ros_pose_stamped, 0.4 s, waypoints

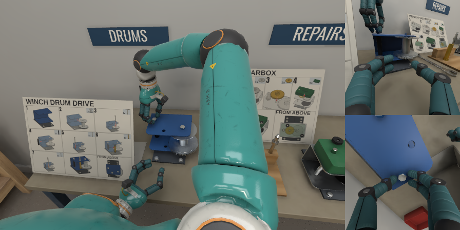R 564 -136 146, -1 0 -100, -72 69 1, 22, tips 0 -20 145, 12 19 146, -12 19 146. L 378 -124 74, 79 -61 0, -61 -79 0, 38, tips 0 28 145, 12 -27 147, -12 -27 146. Base. Camera -11 -182 648, 75 -4 -66, -10 -99 -6
right_pose: {position: {x: 0.5637, y: -0.1361, z: 0.1457}, orientation: {x: 0.392, y: -0.920, z: -0.001, w: 0.005}}
right_gripper: {position: 0.0221}
right_thumb: {thumb_x: 0.0000, thumb_y: -0.0200, thumb_z: 0.1451}
right_index: {index_x: 0.0115, index_y: 0.0190, index_z: 0.1463}
right_middle: {middle_x: -0.0115, middle_y: 0.0194, middle_z: 0.1464}
left_pose: {position: {x: 0.3782, y: -0.1243, z: 0.0738}, orientation: {x: 0.671, y: -0.229, z: 0.669, w: 0.226}}
left_gripper: {position: 0.0375}
left_thumb: {thumb_x: 0.0000, thumb_y: 0.0276, thumb_z: 0.1453}
left_index: {index_x: 0.0115, index_y: -0.0271, index_z: 0.1466}
left_middle: {middle_x: -0.0115, middle_y: -0.0269, middle_z: 0.1463}
base: {forward: 0.0000, left: 0.0000, turn_left: 0.000}

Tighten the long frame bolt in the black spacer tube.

right_pose: {position: {x: 0.5635, y: -0.1348, z: 0.1460}, orientation: {x: 0.744, y: -0.668, z: -0.003, w: 0.003}}
right_thumb: {thumb_x: 0.0000, thumb_y: -0.0199, thumb_z: 0.1452}
right_index: {index_x: 0.0115, index_y: 0.0195, index_z: 0.1460}
right_middle: {middle_x: -0.0115, middle_y: 0.0201, middle_z: 0.1464}
left_pose: {position: {x: 0.3781, y: -0.1242, z: 0.0740}, orientation: {x: 0.670, y: -0.229, z: 0.669, w: 0.226}}
left_gripper: {position: 0.0381}
left_thumb: {thumb_x: 0.0000, thumb_y: 0.0277, thumb_z: 0.1453}
left_index: {index_x: 0.0115, index_y: -0.0274, index_z: 0.1470}
left_middle: {middle_x: -0.0115, middle_y: -0.0272, middle_z: 0.1463}
base: {forward: -0.0001, left: 0.0001, turn_left: 0.000}
